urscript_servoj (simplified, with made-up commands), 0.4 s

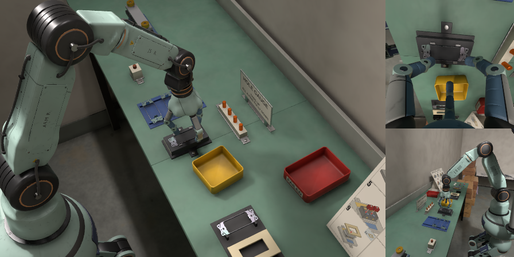R joints -12 16 113 -11 42 47, 418 62 921, 2 -10 -100, 89 -45 6, 66, tips 0 -40 147, 36 21 147, -36 21 147. Torso joints 241. Base. Camera 108 -754 1940, 24 61 -76, 89 -45 -8
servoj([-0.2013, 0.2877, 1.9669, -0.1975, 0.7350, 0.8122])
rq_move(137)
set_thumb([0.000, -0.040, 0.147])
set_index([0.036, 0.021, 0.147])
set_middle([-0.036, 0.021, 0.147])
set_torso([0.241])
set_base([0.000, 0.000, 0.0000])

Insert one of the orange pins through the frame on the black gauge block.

servoj([-0.2111, 0.4095, 1.7507, -0.1386, 0.8113, 0.3936])
rq_move(205)
set_thumb([0.000, -0.020, 0.147])
set_index([0.018, 0.010, 0.147])
set_middle([-0.019, 0.011, 0.147])
